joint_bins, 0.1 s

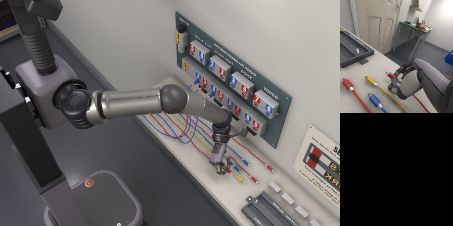R joints 103 36 13 68 109 75 16, 425 -473 34, 11 -52 -85, -98 -20 0, 1, tips 14 28 90, 15 46 92, 6 38 52, -9 36 47. Torso joints 776. Base. Camera -143 -952 1269, 36 52 -77, 80 -60 -4

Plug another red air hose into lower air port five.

143 132 123 144 120 124 125 0 128 128 128 128 128 128 128 128 128 128 128 128 128 128 128 128
